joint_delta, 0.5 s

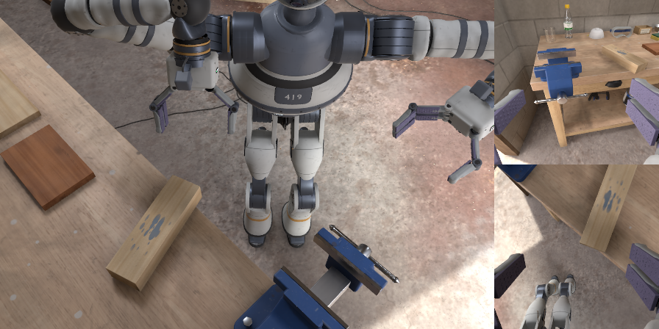R joints 159 54 83 122 -65 -96 -106, 327 -205 197, 40 -1 -92, -9 -100 -3, 120. L joints 146 89 74 125 129 42 -24, 390 200 207, 55 -77 -33, -82 -57 -1, 120. Torso joints 416. Camera 854 -94 837, -57 -2 -82, -2 100 -1

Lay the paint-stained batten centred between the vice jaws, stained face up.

R445486469617360494755500 L437477434525336309602500
